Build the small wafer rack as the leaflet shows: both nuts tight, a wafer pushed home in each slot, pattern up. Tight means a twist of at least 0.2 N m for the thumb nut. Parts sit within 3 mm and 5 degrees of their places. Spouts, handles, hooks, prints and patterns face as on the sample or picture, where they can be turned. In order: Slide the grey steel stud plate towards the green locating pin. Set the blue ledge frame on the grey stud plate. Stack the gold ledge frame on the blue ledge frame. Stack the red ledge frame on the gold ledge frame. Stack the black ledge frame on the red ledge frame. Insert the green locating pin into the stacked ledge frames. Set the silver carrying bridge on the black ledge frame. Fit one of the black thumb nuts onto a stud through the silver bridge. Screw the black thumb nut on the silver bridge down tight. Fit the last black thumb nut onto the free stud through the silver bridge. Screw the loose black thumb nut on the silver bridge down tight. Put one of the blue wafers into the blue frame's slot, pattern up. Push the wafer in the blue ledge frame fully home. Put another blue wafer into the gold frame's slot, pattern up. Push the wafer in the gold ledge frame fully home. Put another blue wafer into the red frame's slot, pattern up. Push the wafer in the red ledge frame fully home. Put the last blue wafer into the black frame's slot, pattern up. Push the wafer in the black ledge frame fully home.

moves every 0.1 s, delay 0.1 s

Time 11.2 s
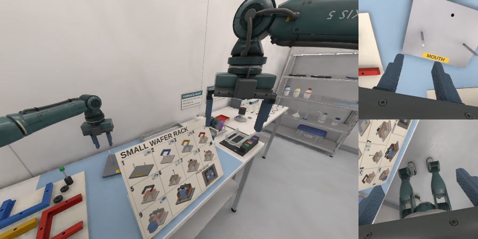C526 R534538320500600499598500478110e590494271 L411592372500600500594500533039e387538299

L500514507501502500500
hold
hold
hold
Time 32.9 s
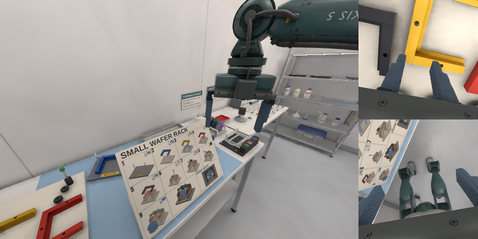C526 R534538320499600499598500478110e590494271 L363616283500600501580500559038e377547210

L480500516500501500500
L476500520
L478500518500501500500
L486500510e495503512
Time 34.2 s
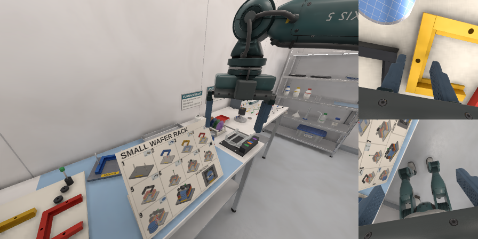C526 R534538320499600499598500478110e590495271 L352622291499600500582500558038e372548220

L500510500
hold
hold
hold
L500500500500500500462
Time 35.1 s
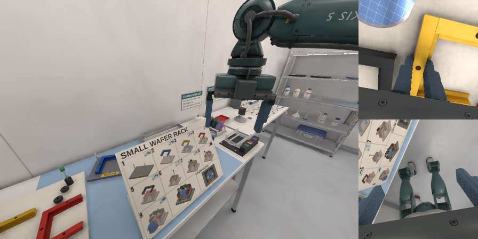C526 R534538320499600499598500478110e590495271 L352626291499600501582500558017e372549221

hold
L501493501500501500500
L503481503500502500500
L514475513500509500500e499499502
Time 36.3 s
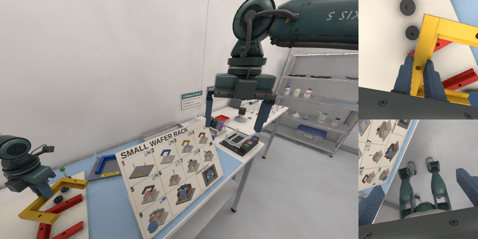C526 R534538320500600499598500478110e590494271 L385606327499600501596501474017e367546254

L528482554501531499500
L525482555501530500500
L523483557501529500500
L520484558500529500500
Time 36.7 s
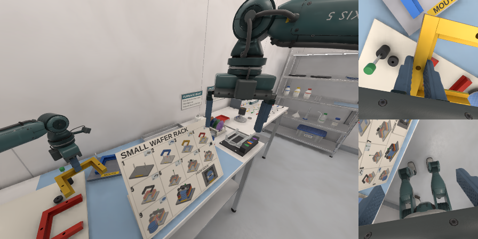C526 R534538320500600499598500478110e590494271 L396599351500600501575500434017e373544279

L518484559500529500500e531491555
L517484559501528500500e536489552
L516483559501527500500e543489550
L513489551501524501500
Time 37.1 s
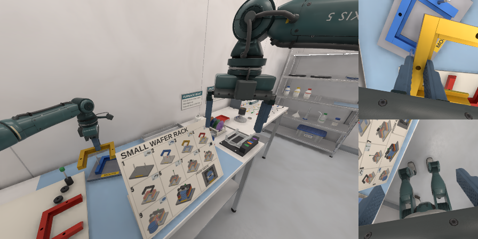C526 R534538320500600499598500478110e590494271 L403593373501600501545500411017e385541297

L510498538501518501500
L505509523501511500500
L501516510
L498515502500501500500
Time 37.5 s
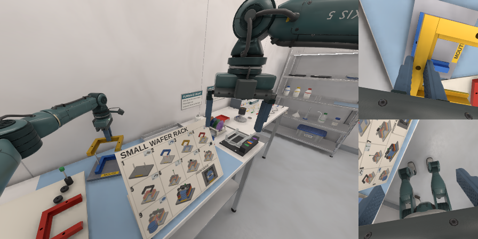C526 R534538320499600499598500478110e590494271 L408594387501600501523501403017e401540311

L498507499
hold
L500499499
L500499500
hold
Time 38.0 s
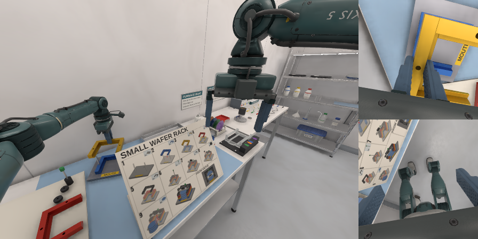C526 R534538320499600499598500478110e590494271 L407597387501600502522501403017e401542312

hold
L500500499
L500502499499499500500
L500504500
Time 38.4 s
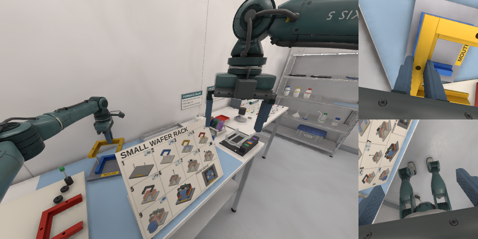C526 R534538320499600499598500478110e590494271 L407598387501600501523501403017e401542312

L500504500
L500504499
L500504499
L500504500
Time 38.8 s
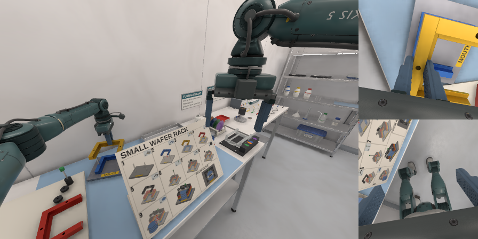C526 R534538320500600499598500478110e590494271 L407600387500600501523501403017e402543312

L500504500
L500504500
L500504500
L500504500
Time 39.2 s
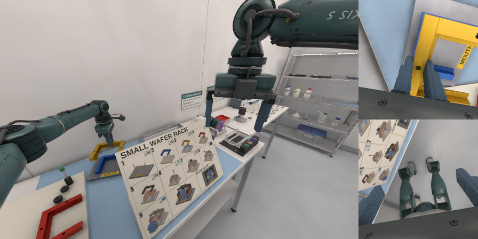C526 R534538320499600499598500478110e590494271 L407602388501600501523501403017e402544312

L500504499
L500504499
L500504499
L501504500
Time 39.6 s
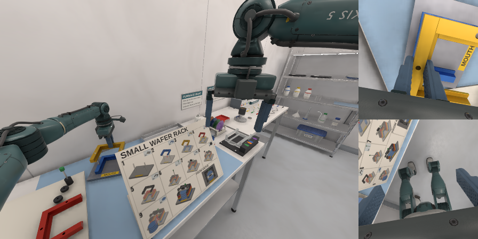C526 R534538320500600499598500478110e590494271 L407604387500600501523501403017e402545312

L501504500
L500503500
hold
hold
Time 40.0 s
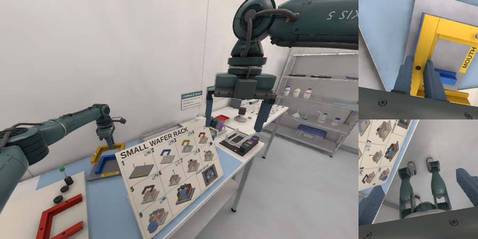C526 R534538320499600499598500478110e590494271 L407606388501600501523501403017e402546312

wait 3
L500498499
hold
L500499499
hold
hold
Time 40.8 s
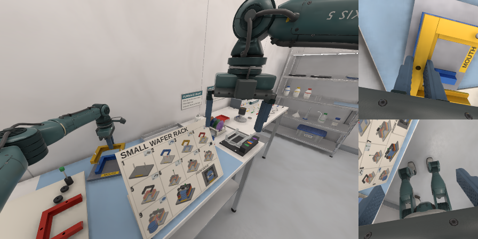C526 R534538320500600499598500478110e590494271 L407606387500600501523501403017e402546312

L500508499
L500518499
L501523499
L501523499
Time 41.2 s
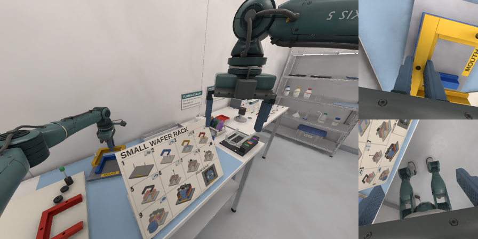C526 R534538320500600499598500478110e590494271 L407612387501600501523501403017e402549312

L500519499
L500514499e503502501
L501507499e502500502
hold
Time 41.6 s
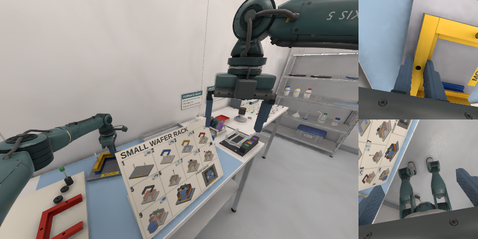C526 R534538320500600499598500478110e590495271 L407619387501600501523501403017e403551313

hold
hold
L500499500
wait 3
L500500500500500500521
hold
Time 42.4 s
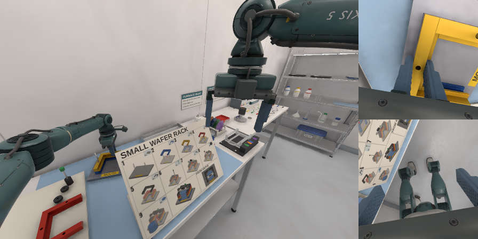C526 R534538320499600499598500478110e590494271 L407619388501600501523501403022e404551313

hold
hold
hold
hold
L500495500
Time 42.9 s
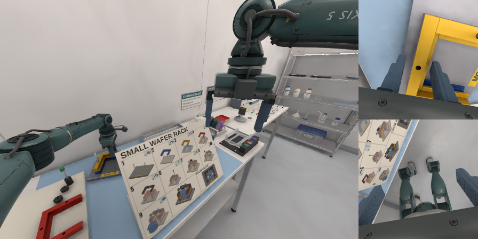C526 R534538320499600499598500478110e590494271 L407619388501600501523501403038e404551313

L501483499
L500470495500497500500
L500461484500491500500
L500465470500484500500
